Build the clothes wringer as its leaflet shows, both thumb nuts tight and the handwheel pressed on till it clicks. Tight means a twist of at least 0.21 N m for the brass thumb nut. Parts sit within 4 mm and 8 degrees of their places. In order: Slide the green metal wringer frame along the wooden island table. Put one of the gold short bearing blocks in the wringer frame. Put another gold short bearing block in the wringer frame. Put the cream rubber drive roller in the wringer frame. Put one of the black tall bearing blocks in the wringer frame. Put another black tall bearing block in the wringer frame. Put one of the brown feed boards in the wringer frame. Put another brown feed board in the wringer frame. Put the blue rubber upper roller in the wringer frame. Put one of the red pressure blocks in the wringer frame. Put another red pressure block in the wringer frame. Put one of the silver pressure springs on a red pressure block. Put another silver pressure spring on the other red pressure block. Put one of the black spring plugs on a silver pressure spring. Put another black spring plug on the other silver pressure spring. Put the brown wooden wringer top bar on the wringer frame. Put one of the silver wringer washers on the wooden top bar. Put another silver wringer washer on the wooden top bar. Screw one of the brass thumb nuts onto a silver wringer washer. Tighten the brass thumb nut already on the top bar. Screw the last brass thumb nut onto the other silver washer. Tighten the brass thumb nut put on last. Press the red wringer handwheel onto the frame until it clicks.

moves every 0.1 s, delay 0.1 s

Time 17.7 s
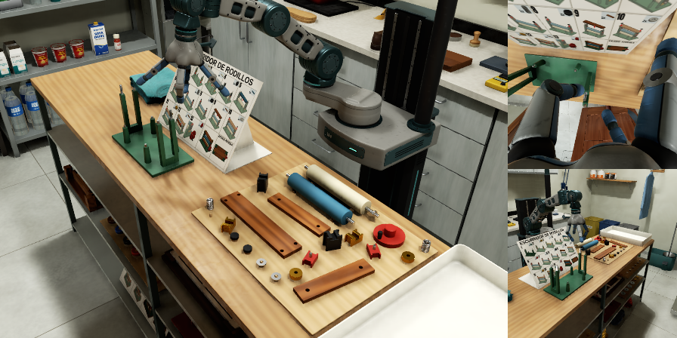C534 R444654576487599496490494401048t500470658i624500638m500536658r376500638e509613618

R476510504496539499500t500512500m500487500
R475510504495539500500t500506499m500487499e480523493
R474511505497535498500t500503498m500495498e477519489
R473512505499526494500t500511495i498500502m500485493r502500502e473512481
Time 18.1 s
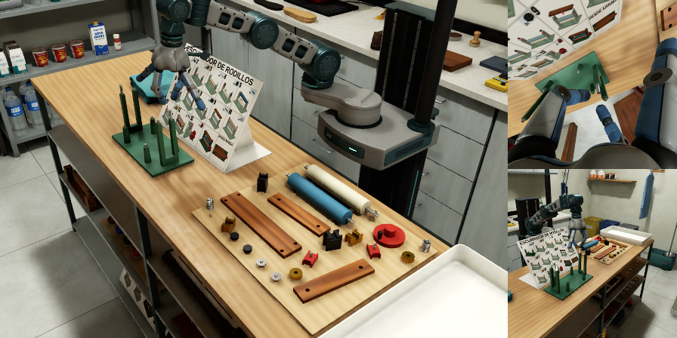C534 R434659578487599496437489423020t500482657i624500638m500521658r376500638e500621614

R475513502501517491500t500501500i499500500m500498499r501500500
R483513501502509492500t500507496i498500502m500486493r502500502
R491511500502503495500t500513492i494500505m500477486r506500505
R497507501t500519488i493500506m500471480r507500506
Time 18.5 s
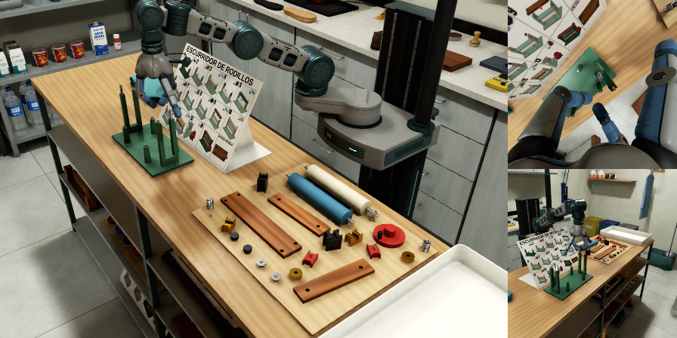C534 R425664579499600499420498440002t500489654i622500639m500510652r378500639e489625605

R499503501501499499500t500513492i493500505m500480486r507500505e500497498
Rt500490505i505500495m500512507r495500495e502494499
R500500499500500500500t500498502i504500497m500501502r496500497
Rt500507496i498500502m500489494r502500502
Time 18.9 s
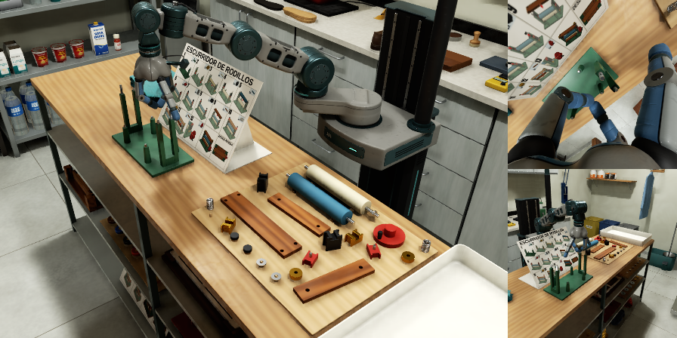C534 R425666579500600500421500439000t500489654i619500642m500508652r381500642e488625603

Rt500500501i502500498m500501501r498500498
Rt500503498i498500502m500495497r502500502
Rt500497502i504500496m500504503r496500496
R500502500t500494503i504500496m500509505r496500496
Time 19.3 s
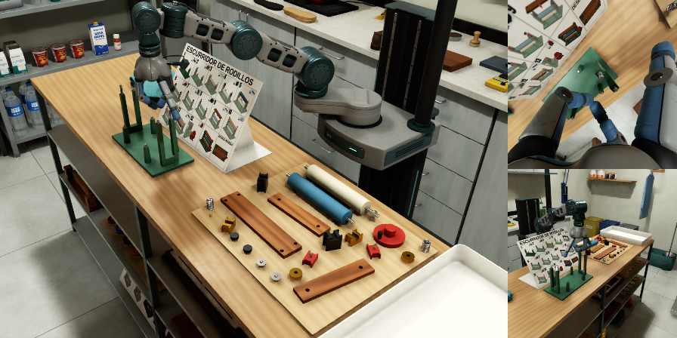C534 R425666579500600500420500439000t500490654i620500642m500506652r380500642e488625603

R500510499
R501520498
R502527497
R503530496
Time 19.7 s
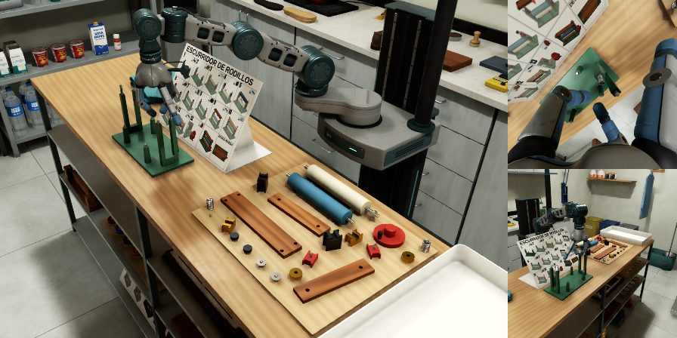C534 R425672578500600500420500439012t500484657i624500639m500515657r376500639e489625604

R504531493e509496502
R505528493e508489500
R506516492e506488499
R507506491e506491498
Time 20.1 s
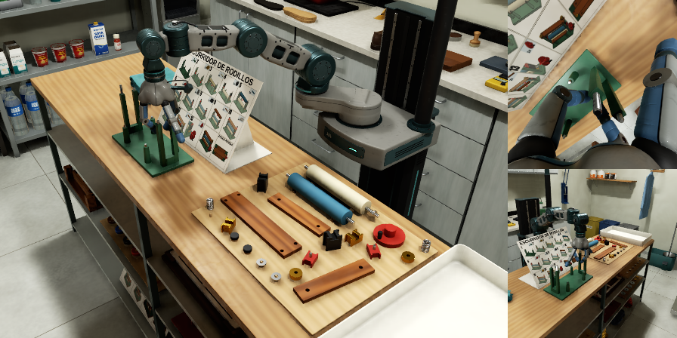C534 R427684576500600500420501439013t500484657i624500638m500516657r376500638e492624606

R510501489e506493498
R512500486
R516500482500499500500
R521499476501498500500t500499501m500499500
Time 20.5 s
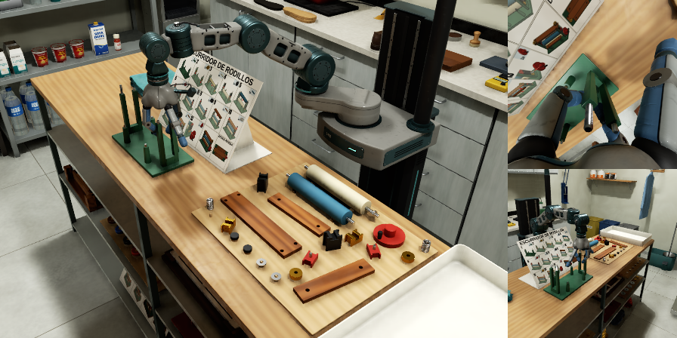C534 R429685574500600499419499441013t500486656i624500638m500517658r376500638e494621606

R525499469501497500500t500497502
R529499463
R531500459501497500500t500496502m500496499
R532500457501496500500
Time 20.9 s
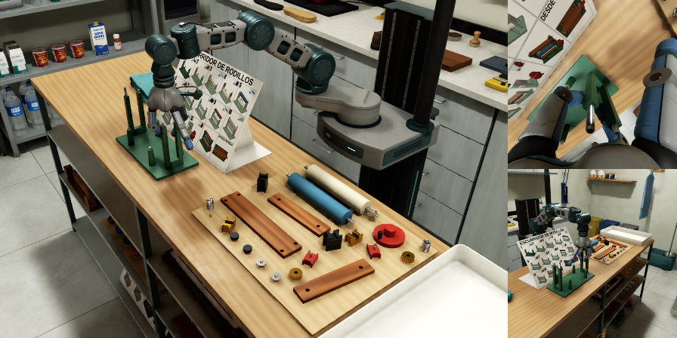C534 R435685568500600499419499441014t500485657i624500638m500518658r376500638e498618605

R533500456t500497501e514498482
R532500458501496500500m500496498
R532500459m500496498
R533500458
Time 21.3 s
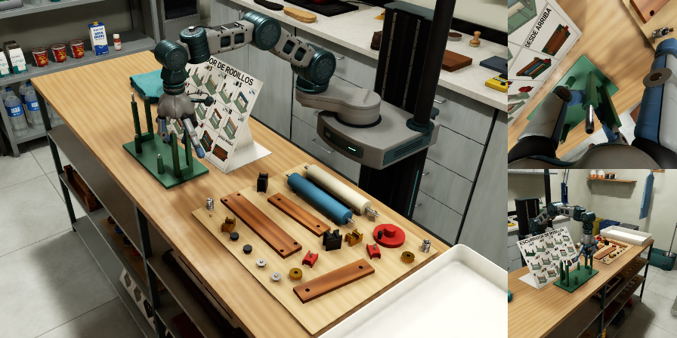C534 R443685558499600499420499440015t500483658i624500638m500517658r376500638e502617601

R535500456m500496498
R534499457501496500500
R533499459501496500500m500496498
R531499462
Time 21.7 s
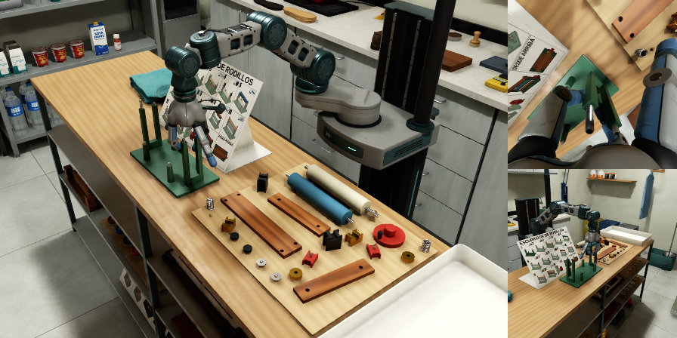C534 R452685547500600500420500439014t500483658i624500638m500516657r376500638e506615596

R528499466m500497499
R525499468500496500500
R524499470t500501499
R520499474
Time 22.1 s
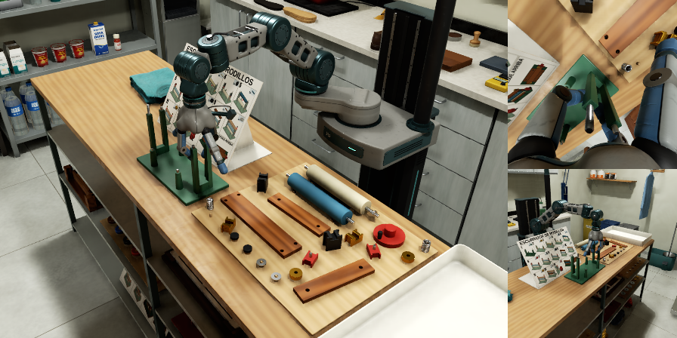C534 R459685539500600500421500439014t500482658i624500638m500515657r376500638e509615591

R514499482e504504491
R506499490m500498500
R500499497t500502500m500499500
R496499502
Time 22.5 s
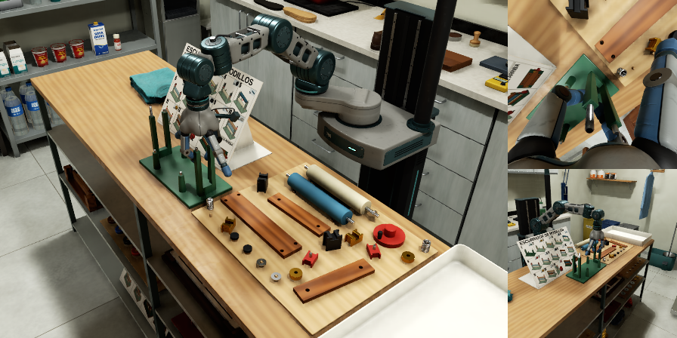C534 R461685537500600500422500438013t500482658i624500638m500514657r376500638e509615590

R491501509t500503499
R484502518m500501500
R478504527t500500499m500502501
R477505529t500499500
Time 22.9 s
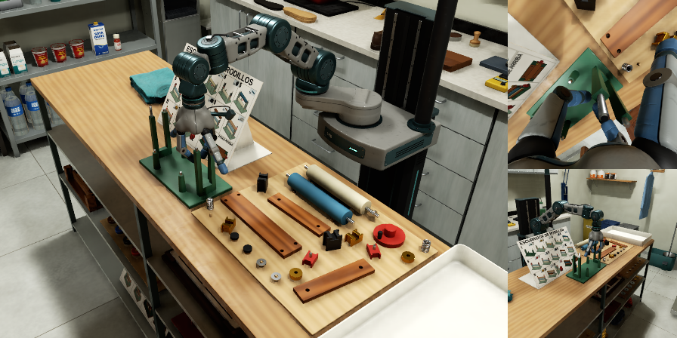C534 R456685541500600500423500436010t500485657i624500638m500514657r376500638e508616591

R482504523500501500500
R489503514m500501500
R495501505
hold
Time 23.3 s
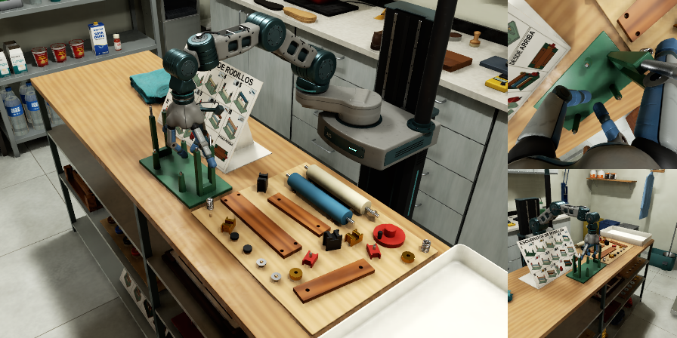C534 R450687550500600500423500437013t500484657i624500638m500515658r376500638e504616596

hold
R501500499
hold
hold
hold
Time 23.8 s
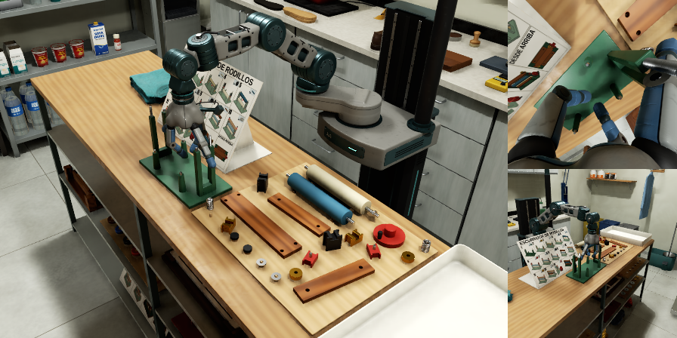C534 R449687550500600500423500437013t500484657i624500638m500516658r376500638e504616596

R496504505
R492508510
R490512513501501500500
R491514513
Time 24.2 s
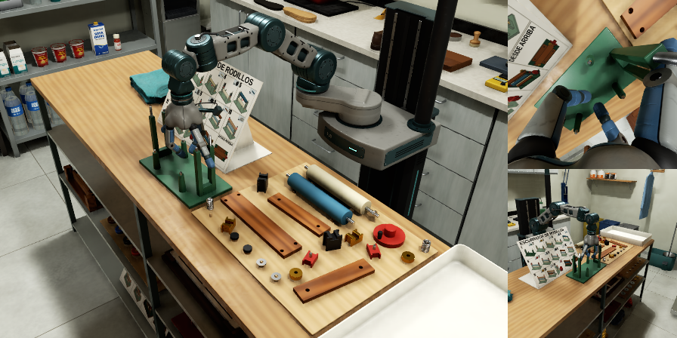C534 R448689552500600500422500437013t500484657i624500638m500516658r376500638e504617597

R492518511e495510505
R492521510
R495526506
R499528503
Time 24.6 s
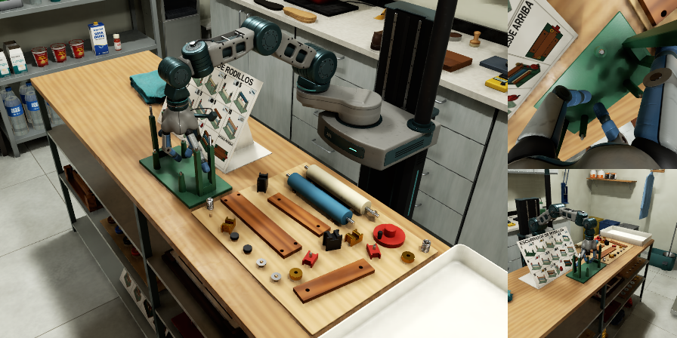C534 R444696557500600501422501437013t500484657i624500638m500516658r376500638e501621599

R504522503
R508513506
R513506510499499501500
R516502513
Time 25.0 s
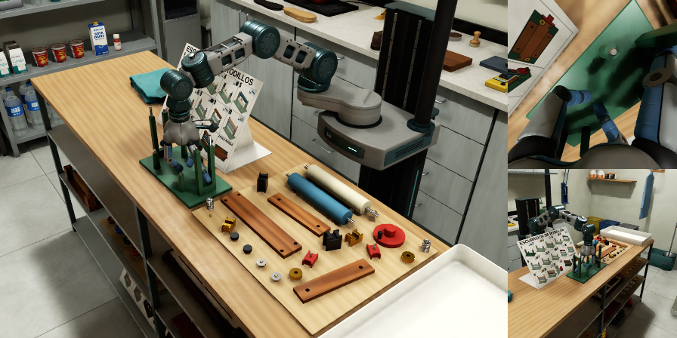C534 R445705558500600501422500437013t500484657i624500638m500516658r376500638e501622600

R521502516501498498500
R522502517
R514502512
R503502505
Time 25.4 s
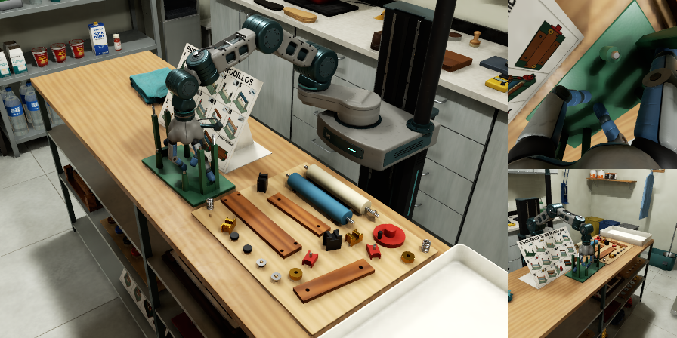C534 R448705560499600500423499436013t500484657i623500639m500516658r375500638e504619603

R498502501500500500500
R497501499i500500499r500500499
R497501499500501501500i500500499
R498500498
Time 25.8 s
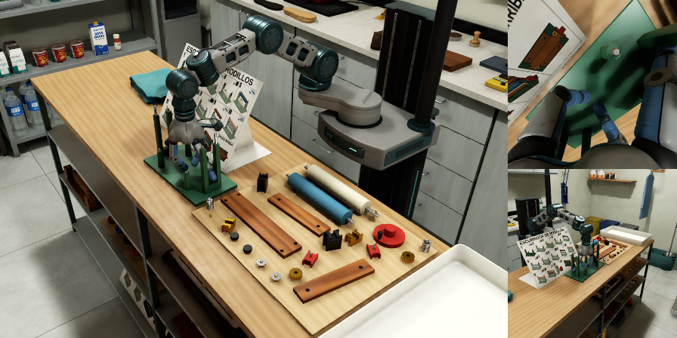C534 R448706561500600501423500436013t500484657i624500638m500516658r376500638e503620602

Ri501500500r501500501
Rr499500500
Ri500500501
hold
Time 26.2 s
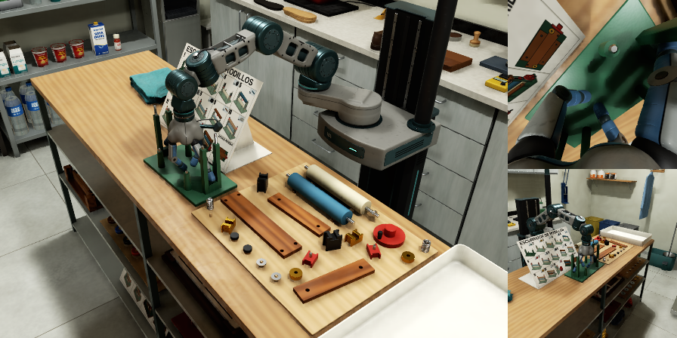C534 R447706560500600501422500437013t500484657i625500637m500516658r376500638e503621602

hold
Rr501500501
R501500501
R506500504499503500500e504500507
R511500508499507499500
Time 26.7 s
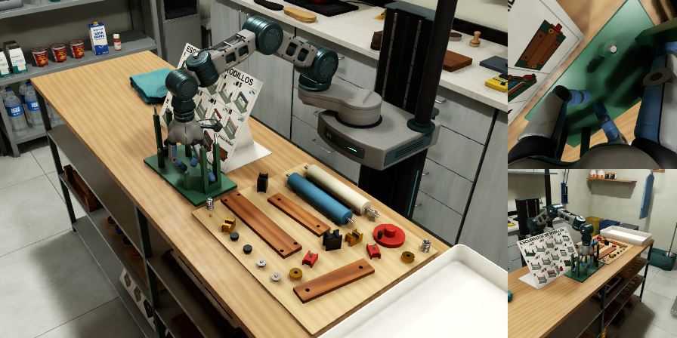C534 R447706560499600501422500437013t500484657i624500638m500516658r376500638e503620602

R513500510500507499500
R514500511501508499500
R508500506501506499500i501500499r501500501
R501500502501502499500
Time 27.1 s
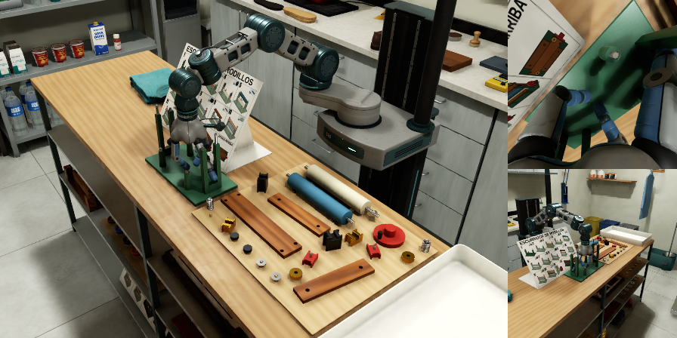C534 R450706561500600499421499439013t500484657i624500638m500516658r375500637e505619605

R497500499500500500500
R495500497500499501500i501500498
R496500497
R498500497499499500500i499500501
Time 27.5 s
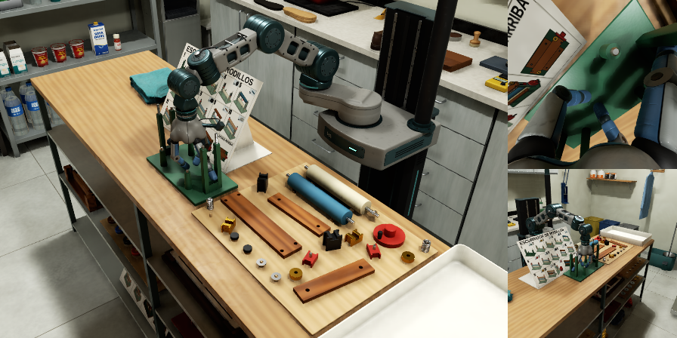C534 R449706561500600500421500438013t500484657i625500637m500516658r376500638e504620603

hold
R500500501500500500500
R500500500
hold
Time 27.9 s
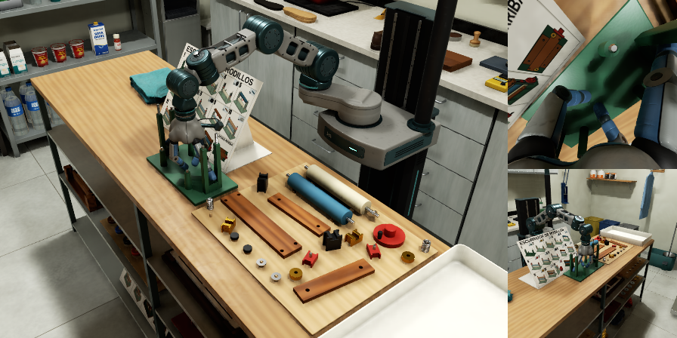C534 R448706561500600500422500438013t500484657i624500638m500516658r376500638e503621603

hold
hold
R500488500500502500500t500488500m500512500
R500475499500502501500t500485500m500515500
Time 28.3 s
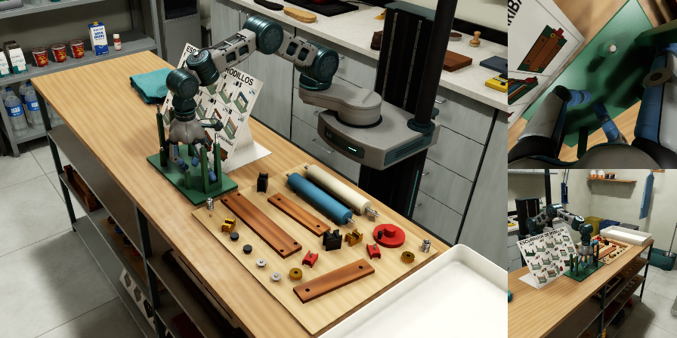C534 R448705561500600500422500438014t500483657i624500638m500516658r376500638e503621603

R500463499500501501500
R500456500
R500452500e504489501
R500451500
